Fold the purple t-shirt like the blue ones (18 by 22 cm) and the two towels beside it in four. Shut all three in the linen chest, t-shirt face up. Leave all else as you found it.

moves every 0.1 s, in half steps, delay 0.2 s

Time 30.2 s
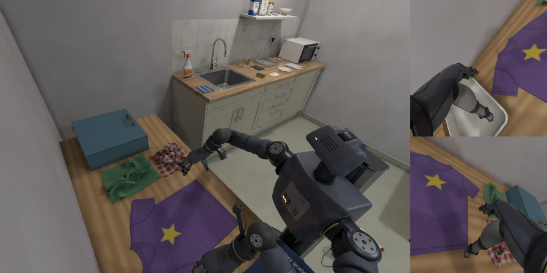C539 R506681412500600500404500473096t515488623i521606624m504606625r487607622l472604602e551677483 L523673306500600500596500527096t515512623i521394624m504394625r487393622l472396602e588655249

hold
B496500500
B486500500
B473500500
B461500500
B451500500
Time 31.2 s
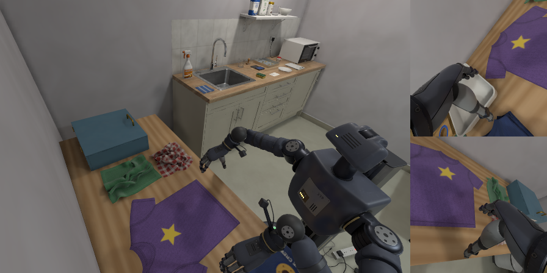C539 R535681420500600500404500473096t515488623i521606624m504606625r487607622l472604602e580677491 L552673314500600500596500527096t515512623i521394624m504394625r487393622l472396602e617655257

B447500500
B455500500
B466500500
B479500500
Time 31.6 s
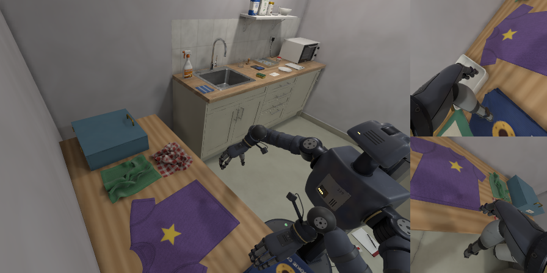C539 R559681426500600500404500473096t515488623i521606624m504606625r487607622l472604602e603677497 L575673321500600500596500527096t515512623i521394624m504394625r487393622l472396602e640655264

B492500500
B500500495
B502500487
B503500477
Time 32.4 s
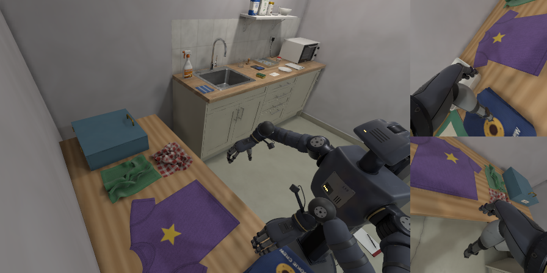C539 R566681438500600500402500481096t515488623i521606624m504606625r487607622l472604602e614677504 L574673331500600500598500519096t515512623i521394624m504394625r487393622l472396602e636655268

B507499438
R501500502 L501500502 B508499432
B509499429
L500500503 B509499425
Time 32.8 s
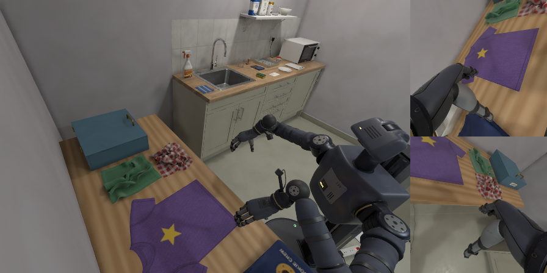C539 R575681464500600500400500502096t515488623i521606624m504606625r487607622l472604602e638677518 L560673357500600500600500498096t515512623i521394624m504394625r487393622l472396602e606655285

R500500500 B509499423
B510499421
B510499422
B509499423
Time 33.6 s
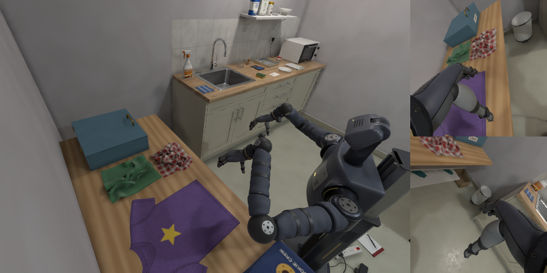C539 R610681509500600500411500545096t515488623i521606624m504606625r487607622l472604602e688677530 L551673420500600500589500455096t515512623i521394624m504394625r487393622l472396602e563654330

B506499446
L500500497 B506499453
B505499460
L499500498 B504499469
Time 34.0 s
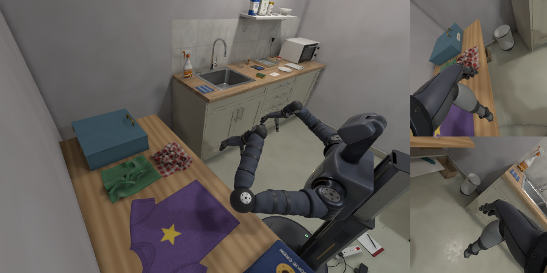C539 R630681522500600500420500561096t515488623i521606624m504606625r487607622l472604602e712677529 L556673445500600500580500439096t515512623i521394624m504394625r487393622l472396602e551654356

R499500498 B502499478
B501499487
R497498497 L499498496 B502499495
L499500496 B508499499
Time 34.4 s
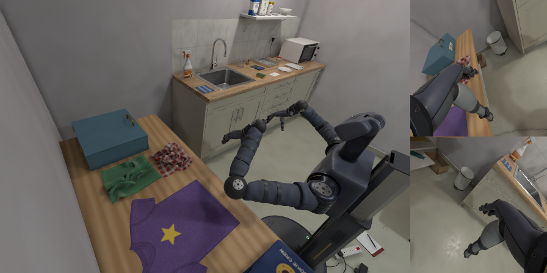C539 R640681527500600500426500568096t515488623i521606624m504606625r487607622l472604602e724677526 L559673457500600500574500432096t515512623i521394624m504394625r487393622l472396602e546655371

B519500501
B532500503
B543500504
B551500504
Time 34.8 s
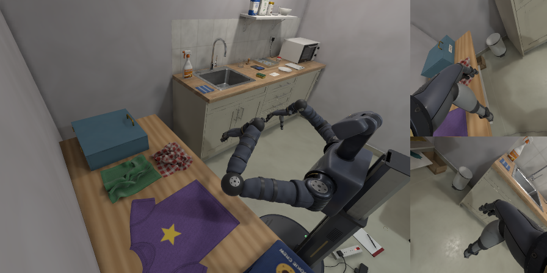C539 R636681532500600500427499568096t515488623i521606624m504606625r487607622l472604602e719677531 L554673462500600500573501432096t515512623i521394624m504394625r487393622l472396602e540655377

B557500504
B561500504
B563500503
B562501503
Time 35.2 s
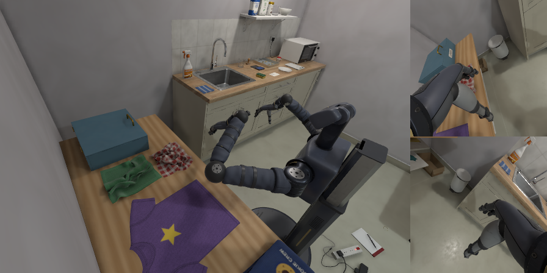C539 R620681546500600500427500568096t515488623i521606624m504606625r487607622l472604602e706677543 L538673477500600500573500432096t515512623i521394624m504394625r487393622l472396602e527655389

B558501503
B552501501
B544501500
B534501500
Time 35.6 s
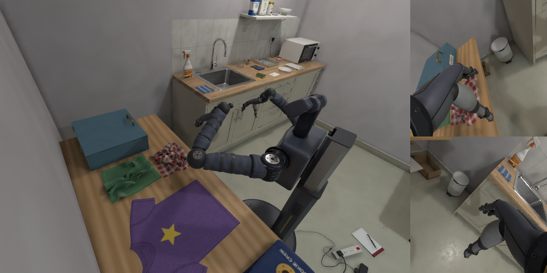C539 R597681567500600500426500568096t515488623i521606624m504606625r487607622l472604602e681677566 L516674497500600500574500432096t515512623i521394624m504394625r487393622l472396602e503655411

B523500499
B511500498
B503500502
B501500510
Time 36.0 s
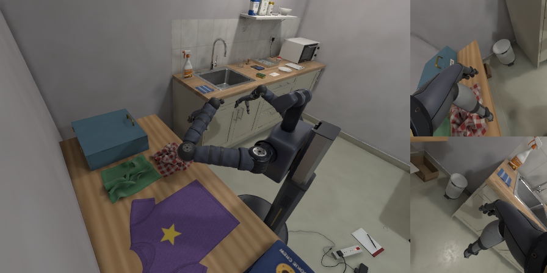C539 R588681574500600500426500567096t515488623i521606624m504606625r487607622l472604602e672677573 L507674504500600500574500432096t515512623i521394624m504394625r487393622l472396602e494655418

B502501521
R496502501 B504501531
L496502498 B506501541
B507501549
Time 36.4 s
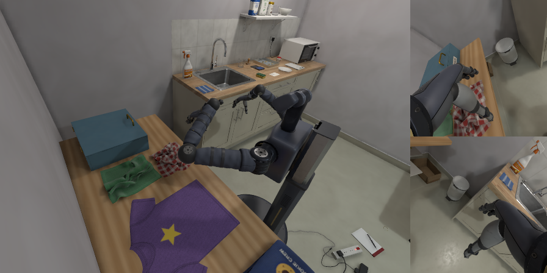C539 R582681572500600500423500564096t515488623i521606624m504606625r487607622l472604602e668677575 L505673499500600500577500436096t515512623i521394624m504394625r487393622l472396602e495655414

R499498498 B508501557
B508501563
L499500498 B509501569
R499500498 B510501573
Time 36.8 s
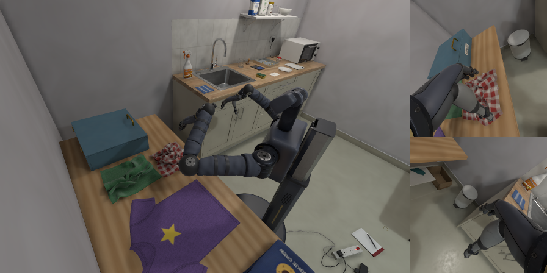C539 R559681565500600500414500551096t515488623i521606624m504606625r487607622l472604602e645677581 L495673480500600500586500449096t515512623i521394624m504394625r487393622l472396602e498655396

B510501576
L499500498 B510501577
B510501578
B510501577
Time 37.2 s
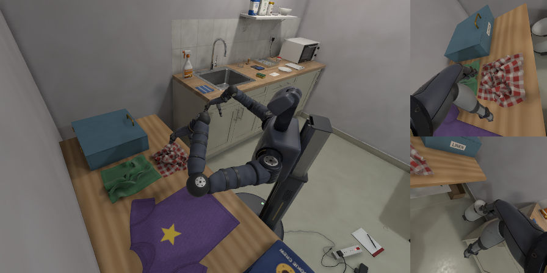C539 R525681546500600500404500527096t515488623i521606624m504606625r487607622l472604602e600677583 L485673447500600500596500473096t515512623i521394624m504394625r487393622l472396602e512655364

B510501574
B510501570
B509501565
B508501559
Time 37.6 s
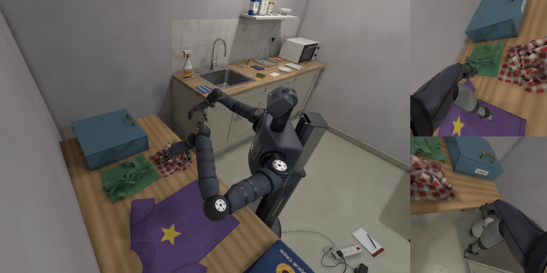C539 R500681522500600500400500504096t515488623i521606624m504606625r487607622l472604602e565677576 L484673416500600500600500496096t515512623i521394624m504394625r487393622l472396602e530655342

B507501552
B505501543
R501500502 B504501534
L501498504 B503501525
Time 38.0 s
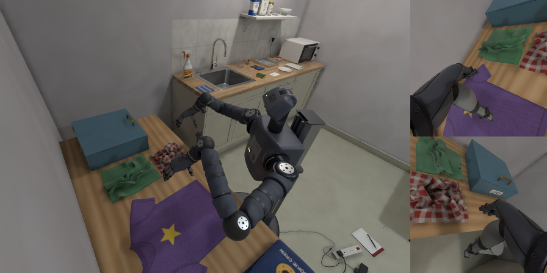C539 R488681504500600500401500489096t515488623i521606624m504606625r487607622l472604602e545677568 L488673397500600500599500511096t515512623i521394624m504394625r487393622l472396602e542655332

B502501516
R501500504 L500500503
hold
hold
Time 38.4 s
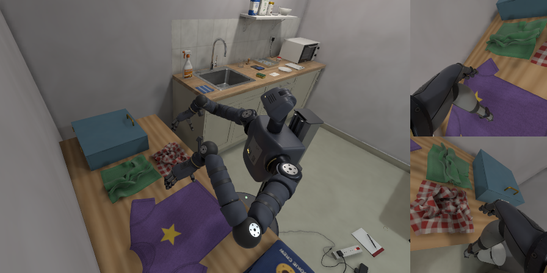C539 R483681495500600500402500482096t515488623i521606624m504606625r487607622l472604602e534677562 L490673389500600500598500518096t515512623i521394624m504394625r487393622l472396602e550655326

hold
L499500498
hold
hold
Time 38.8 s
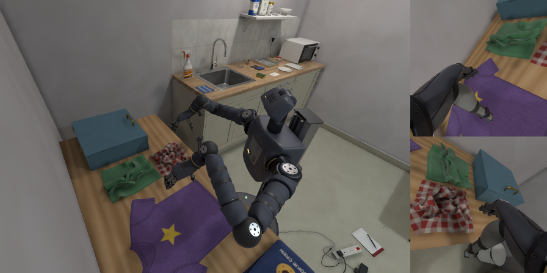C539 R483681496500600500402500482096t515488623i521606624m504606625r487607622l472604602e535677562 L490673389500600500598500518096t515512623i521394624m504394625r487393622l472396602e550655326

R500500497t500501500i500499500m500499500r500499500 L498500501t500499500i500501500m500501500r500501500 B500500500
R501500483500504500500t500509501i500491501m500491500r500491500l500493504e487494491 L490500501500504500500t500491501i500509501m500509500r500509500l500507504
R502500466500510500500t500511501i500487501m500488500r500488500l500491505e472486480 L477502498500508500500t500489501i500513501m500512500r500512500l500509505
R504500444500516500500t500515501i500486501m500488500r500488500l501491504e453480464 L465504499500512500500t500485501i500514501m500512500r500512500l501509504
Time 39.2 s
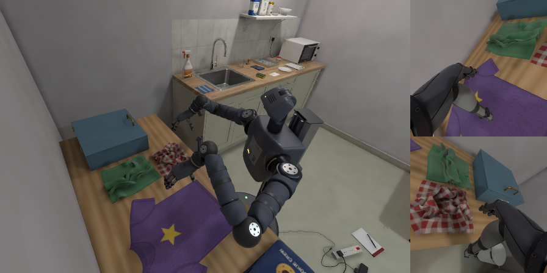C539 R483681495500600500401500483096t515489623i521604625m504606625r487606622l472604602e535677562 L490673389500600500598500517096t515511623i521396625m504394625r487394622l472396602e550655327

R505500427500520500500t500513500i500488500m500488500r500488500l501490504e440474452 L455504500500516500500t500487500i500512500m500512500r500512500l501510504
R507502423500522500500t500513500i500489500m500488500r500488500l500492503e436470439 L450506501500518500500t500487500i500511500m500512500r500512500l500508503
R507504423500524500500t500513500i500489500m500488500r500488500l500487502e439464436 L450508501500518500500t500487500i500511500m500512500r500512500l500513502
R508504424500524500500t500513500i500488500m500488500r500488500l500487500e443462431 L449512502501518502500t500487500i500512500m500512500r500512500l500513500
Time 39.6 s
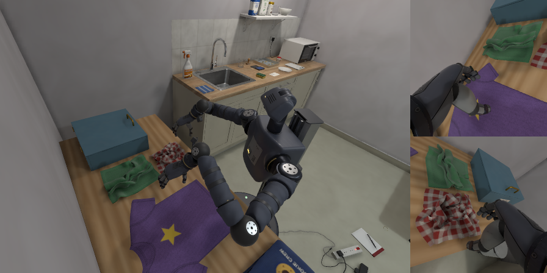C539 R484681482500600500400500496067t515506624i521587626m504590625r488590622l473592608e525672555 L481674389500600500600500507068t515494624i521413626m504410625r488410622l473408608e548655328

R511504424500526500500t500510500i500489500m500488500r500488500l500490499e447456427 L450514501501518502500t500490500i500511500m500512500r500512500l500510499
R513506423500526500500t500503500i500497500m500498500r500494500e454440429 L450516501501520502500t500497500i500503500m500502500r500507500l500505499
R513508423500526500500t501518496i500490498m500495499r500496500l500496500 L450518501500520503500t501482496i500510498m500505499r500505500l500504500
R517510425499528498500t500500499i500498500m500499500r500498500e469424421 L450522501498520501500t500500499i500502500m500501500e494506508
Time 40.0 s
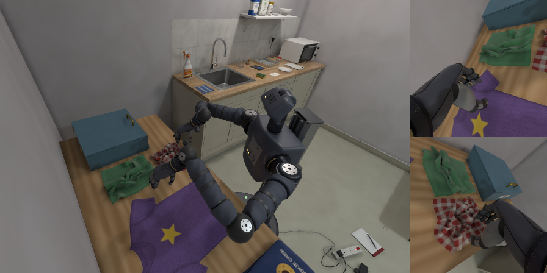C539 R487683463500600500402500518039t515520624i521573626m504575625r488574622l472577609e510660535 L468677389500600500600500490039t515480624i521427626m504426625r488426622l472423609e544658332

R521512426499530498500t501513497i500490498m500493499e476420417 L449524502500522500500t501487497i500510498m500507499e483512520
R525512431498532501500t499494502i500503501m500498501e484432411 L450526501500524500500t499506502i500497501m500502501
R529514433498532501500m500499500e490444409 L450532501500524500500m500501500
R536518437500530500500e495456409 L452534499501522502500
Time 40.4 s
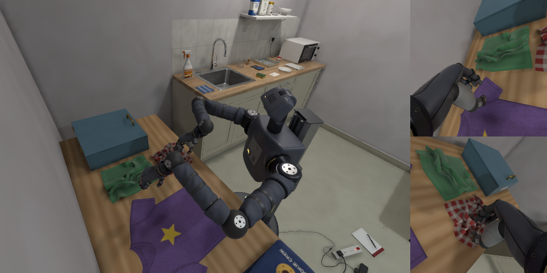C539 R490685448500600500407500537025t516529622i521567624m504571625r488572622l472574609e505648521 L458682390501600500597499476025t516471622i521434624m504429625r488428622l472426609e541659335

R540524442500528500500e499470413 L455538500500522503500
R539536448500524500500e504474419 L457546500498520501500
R536546453499520498500e510476426 L463552500500518500500
R531556460499518498500e511484433 L469556501501514502500
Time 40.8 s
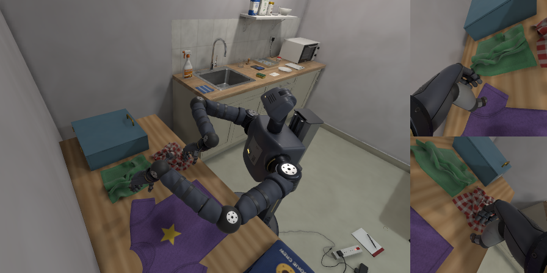C539 R498690435500600500418499557033t515523625i521571626m504571625r488572622l472574609e504638501 L448690389500600500591500459034t515477625i521429626m504429625r488428622l472426609e537663341

R528560465500516500500e509500437 L472556501501514502500
R525554471500514500500 L476552500498512501500
R520548475499512498500 L482546500498510501500
R516538481497508500500 L486534499500508500500
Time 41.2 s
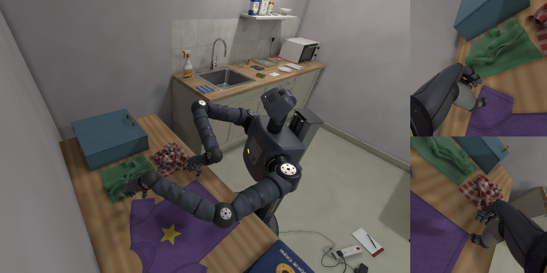C539 R505702426500600501426499567033t515523625i521571626m504571625r488572622l472574609e506635485 L441703389500600500586500448034t515477625i521429626m504429625r488428622l472426609e534668348

R511526488498506501500e498532483 L492522499
R506512495 L497512500500502500500
hold
hold
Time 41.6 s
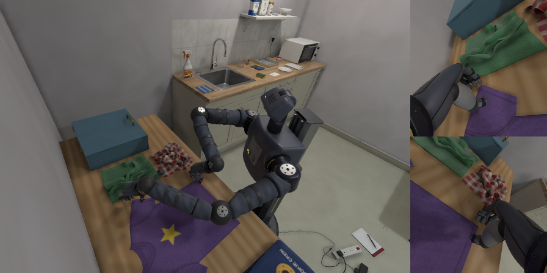C539 R508710422500600500431500572033t515523625i521571626m504571625r488572622l472574609e506641478 L438710389501600500583500444034t515477625i521429626m504429625r488428622l472426609e532671352

hold
R502504499e499510498 L502504499
R502508499e497522497 L503508497
R503512497e496526501 L506512495
R503514497e497528497 L506514495
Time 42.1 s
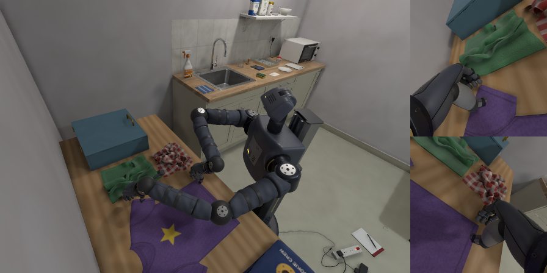C539 R508710422500600500430500572033t515523625i521571626m504571625r488572622l472574609e505644478 L438711389501600500583500444034t515477625i521429626m504429625r488428622l472426609e532671352

R503516497 L505516496
R502518499 L503516497
R500518500 L503516497
R500514500 L502514499
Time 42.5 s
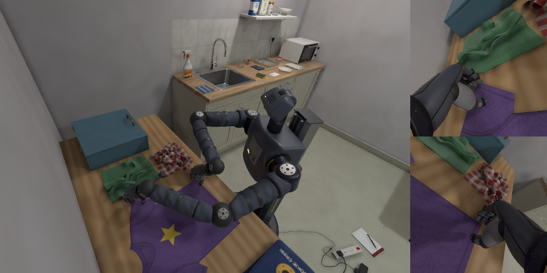C539 R509714422500600500430500572033t515523625i521571626m504571625r488572622l472574609e505649477 L439714388500600500583500444034t515477625i521429626m504429625r488428622l472426609e533673350

R500510500e500514497 L500510500
R500508500e498516501 L500506503
Re498514504 L500504500
Rt501499500 L500504500
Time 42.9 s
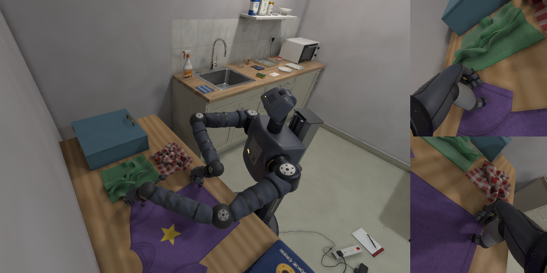C539 R509717422500600500430500572033t514523625i521571626m504571625r488572622l472574609e505651477 L439716388500600500583500444034t515477625i521429626m504429625r488428622l472426609e533674350

L500504500500500500500
R500504500502500499500 Lt501501500
Rt501499500
Rt501504500i500495500m500496500r500495500l500496500 Lt501495500i500504500m500504500r500504500l500504500
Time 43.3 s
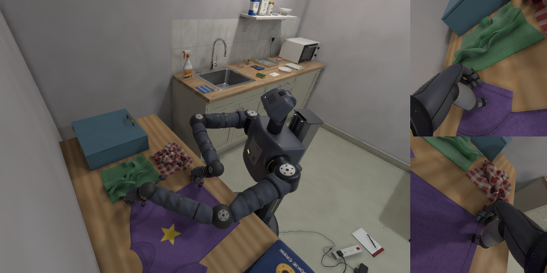C539 R509717422500600500430500572033t514523624i521571626m504571625r488572622l472574609e505652477 L439716388500600500583500444034t515477625i521429625m504429625r488428622l472426609e533675350

Ri500494500l500495500 Li500505500r500505500l500505500
Rt500504500i500494500m500496500r500495500l500495500 Lt500494500i500506500m500504500r500505500l500505500
Rt500504500i500494500m500496500r500495500l500495500 Lt500495500i500506500m500504500r500505500l500505500
Rt500504500i500494500m500496500r500495500l500495500 Lt500495500i500506500m500504500r500505500l500505500
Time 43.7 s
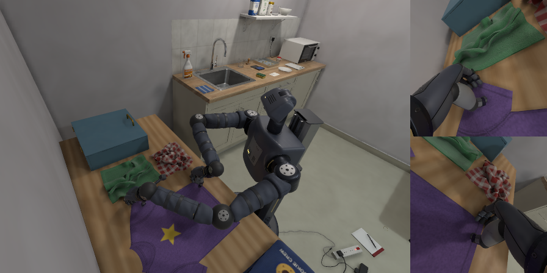C539 R509717422500600500430500572028t515525624i521568626m504569625r488568622l472571609e505652477 L439716388500600500583500444029t515475625i521432626m504431625r488431622l472429609e533675350

Rt500504500i500494500m500496500r500495500l500495500 Lt500495500i500506500m500504500r500505500l500505500
Rt500505500i500493499m500496500r500495500l500495500 Lt500495500i500506500m500504501r500505500l500505500
Rt500505500i500493499m500496500r500495500l500495500 Lt500494500i500506500m500504501r500505500l500505500
Rt500505500i500494500m500496500r500494500l500495500 Lt500494500i500506500m500505500r500505500l500505500
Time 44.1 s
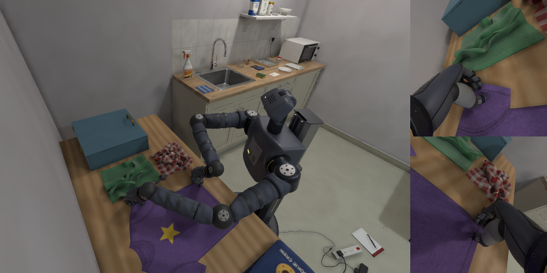C539 R509717421500600500431500572019t515528624i521561626m504564625r488563622l472565609e505652477 L439716388500600500583500444018t515470625i521439626m504436625r488437622l472435609e533675350

Rt500505500i500495500m500496500r500494500l500495500 Lt500493500i500506500m500506500r500505500l500505500
Rt500506500i500495500m500496500r500494500l500495500 Lt500493499i500506499m500506499r500505500l500505500
Rt500506500i500494499m500496500r500494500l500495500 Lt500493499i500507499m500506500r500505500l500505500
Rt500506500i500494499m500496500r500494500l501495500 Lt500492500i500506499m500506500r500506500l500505500
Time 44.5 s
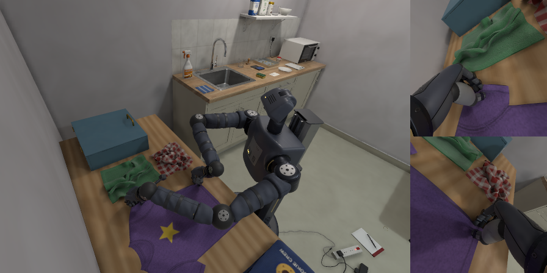C539 R509717421500600500430500572009t515533625i521555626m504559625r488556622l472559609e505652477 L439716388500600500583500444006t515464625i521445626m504442626r488443622l472441609e533675350

Rt500507499i500494498m500495500r500495500l501495500 Lt499494500m500505500r500506500l501505500
Rt500503499m500495500l501495500 Lt500497498i500503499m500506499r500505500l501505500
Rt500502499i499497499m500495500 Lt500485495i499510496
Ri499498500m500494500l500498500 Lt503468487i498518492m500508496
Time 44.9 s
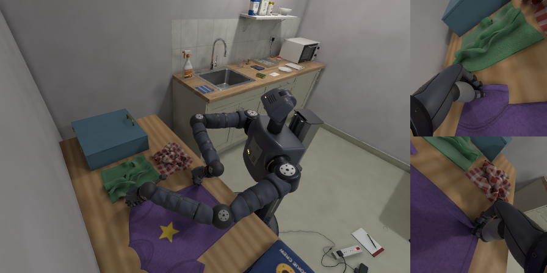C539 R509716421500600500431500572002t515536626i522551626m504554625r487548622l473552609e505652477 L439716388500600500583500444000t515462627i522448626m504449626r487451622l472448609e533675350

Rm500494499 Lt505453476i496525487m501511493
Rt502520493i499490496m500496497 Lt507449472i496529485m501512493
Rt504536484i498481492m501493495
Rt506548473i497475487m501489493 Lt506452472
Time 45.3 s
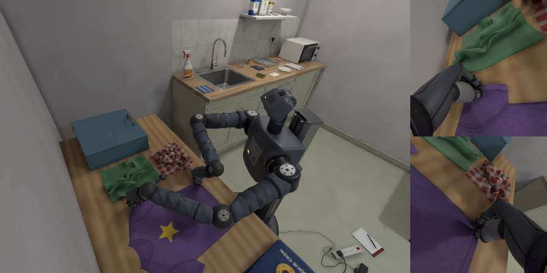C539 R509716422500600500431500572000t515535625i521551626m504549626r487547622l473549609e505652477 L439716388500600500583500444000t515459626i521447626m503451625r487453622l473451609e533675350

Lm499513492
Rt506546473
hold
Rt505546473i496473486
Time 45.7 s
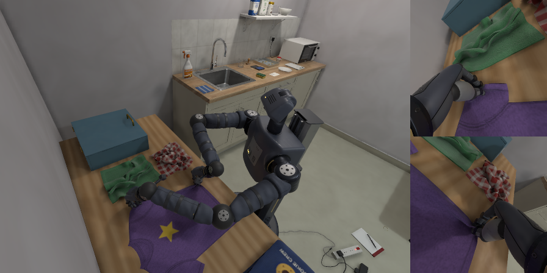C539 R509716421500600500431500572000t516537625i522551626m507551626r487547622l472549609e505652477 L439716388500600500583500444000t516458626i523446627m505450626r487453622l473451609e533675350

hold
L499504498
R500500500 L502496496
R500496500 L505484493
R502490499 L509468489
R503482497 L515454487
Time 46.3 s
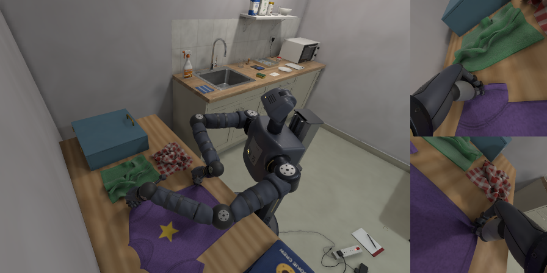C539 R509716421500600500431500572000t516537625i522551626m508551626r487547622l472549609e505652477 L440716388500600500583500444000t515457625i523446627m503451625r487453622l473451609e534675350

R505480496 L515450484e507472478
R505480496 L515452484
R502480496 L515452484
R500482497 L514454485
